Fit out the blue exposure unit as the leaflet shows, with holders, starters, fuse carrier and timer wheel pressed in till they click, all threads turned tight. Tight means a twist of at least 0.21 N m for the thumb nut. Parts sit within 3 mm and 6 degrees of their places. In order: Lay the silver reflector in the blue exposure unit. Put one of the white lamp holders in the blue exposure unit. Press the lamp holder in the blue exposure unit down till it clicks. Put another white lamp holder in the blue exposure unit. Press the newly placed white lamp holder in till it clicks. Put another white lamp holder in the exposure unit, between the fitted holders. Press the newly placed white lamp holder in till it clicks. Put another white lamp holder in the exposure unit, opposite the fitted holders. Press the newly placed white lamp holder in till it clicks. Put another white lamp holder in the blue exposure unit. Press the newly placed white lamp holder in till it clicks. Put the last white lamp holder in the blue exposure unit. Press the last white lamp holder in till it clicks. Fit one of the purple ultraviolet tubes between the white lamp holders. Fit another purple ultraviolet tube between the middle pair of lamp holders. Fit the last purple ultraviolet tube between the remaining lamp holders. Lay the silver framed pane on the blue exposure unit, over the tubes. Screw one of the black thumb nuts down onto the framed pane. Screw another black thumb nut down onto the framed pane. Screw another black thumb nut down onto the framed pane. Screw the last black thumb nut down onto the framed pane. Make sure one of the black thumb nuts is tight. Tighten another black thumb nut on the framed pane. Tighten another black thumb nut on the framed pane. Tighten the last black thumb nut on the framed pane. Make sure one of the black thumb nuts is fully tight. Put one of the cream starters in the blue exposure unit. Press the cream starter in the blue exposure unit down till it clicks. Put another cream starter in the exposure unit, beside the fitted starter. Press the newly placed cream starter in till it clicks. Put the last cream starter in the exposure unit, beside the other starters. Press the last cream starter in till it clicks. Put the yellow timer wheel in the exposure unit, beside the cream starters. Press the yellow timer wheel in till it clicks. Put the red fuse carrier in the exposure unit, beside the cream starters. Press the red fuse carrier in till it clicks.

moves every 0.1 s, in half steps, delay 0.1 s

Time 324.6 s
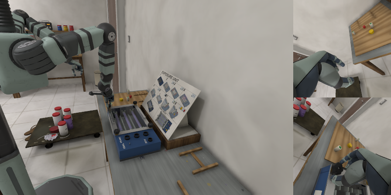C524 R439620479501600501497499600024t512514604i513564605m506537562r492534555e453506436 L372582531500600501438501422023t513485605i513436605m505463562r492466555e303491515

R500498498502478501500
hold
hold
hold
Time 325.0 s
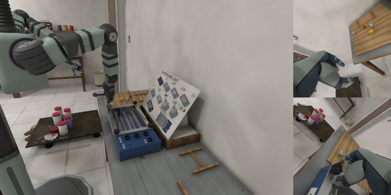C524 R439619479500600502479498598024t512514604i513564605m506537562r492534555e455506434 L372582531500600501438501422023t513485605i513436605m505463562r492466555e303490515

hold
R498500499t500503500i500497500
R497502497498500500500t500504500i500495500
R497500497t500504500i500495500
Rt500504500i500495500
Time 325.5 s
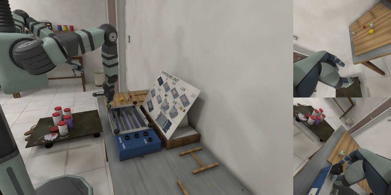C524 R439620479500600501479499598021t512516604i513562605m506537562r492534555e455507434 L372582531500600501438501422023t513485605i513436605m505463562r492466555e303490515

Rt500504500i500495500
Ri500495500
Rt500504500i500495500
R500500498500506500500t500504500i500500499
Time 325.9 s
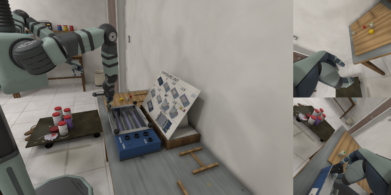C524 R439620479500600501479499598014t513520604i513557606m506537562r492534555e455506434 L372582531500600501438501422023t513485605i513436605m505463562r492466555e303490515

R500500498500540500500t500499500i500498499
R501500498500574500500t501509498i502488497m500500499
R501500498500584500500t502519494i503478493m500500497r500500497
R501498498501580498500t504528489i505472488e470508530
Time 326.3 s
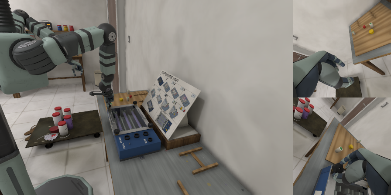C524 R439620479499600501508499600013t512521604i513556605m506537562r492534555e453506436 L372582531500600501438501422023t513485605i513436605m505463562r492466555e303490515

R501498496501578498500t507528490m500500497
R505498495500578500500t512528490m500500497r500500498
R506498492500582500500t517527490i504475489r500500498
R508496490500572498500t522528490m500500497r500500498
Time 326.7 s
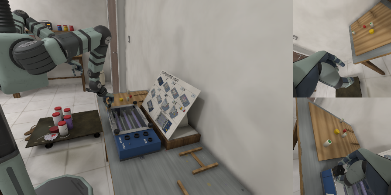C524 R438620480499600502562499578010t499522603i514552605m506537558r492534552e445509444 L372583532500600501438501422023t513485605i513436605m505463562r492466555e303491515

R509496488499542496500t515526491i503477489r500500498
hold
Rm500500498r500501498
hold
